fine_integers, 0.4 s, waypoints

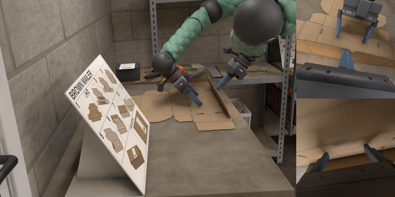R 674 -80 18, -65 0 -76, 1 -100 0, 110. L 587 -61 66, 66 1 -75, 1 -100 0, 0. Base. Camera 837 1195 463, 3 -95 -32, -100 -1 -6
67370,-7989,1820,29445,73,-10902,10980,58694,-6109,6588,-29326,-67,-11146,0,0,0,0

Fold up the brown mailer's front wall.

67198,-8035,991,29510,66,-10746,10986,62137,-6066,4668,-29298,-55,-11212,0,5,18,1
